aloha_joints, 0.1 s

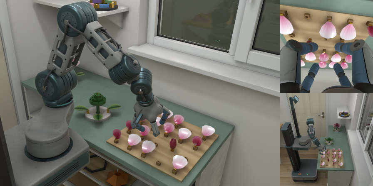R joints -37 115 17 122 -32 35 -110, 408 -189 151, 43 6 -90, 55 78 31, 62, tips 0 -41 158, 40 0 158, 0 40 158, -40 0 157. Torso joints 578. Base. Camera -369 -664 771, 73 51 -47, 59 -81 4
[-0.649, 2.013, 0.294, 2.128, -0.551, 0.606, -1.927, 0.39, 0.000, -0.041, 0.158, 0.040, 0.000, 0.158, 0.000, 0.040, 0.158, -0.040, 0.000, 0.157, 0.578, 0.000, 0.000, 0.000]

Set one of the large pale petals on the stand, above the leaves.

[-0.548, 2.052, 0.409, 2.010, -0.606, 0.621, -1.958, 0.39, 0.000, -0.041, 0.158, 0.040, 0.000, 0.157, 0.000, 0.040, 0.158, -0.040, 0.000, 0.157, 0.578, 0.000, 0.000, 0.000]
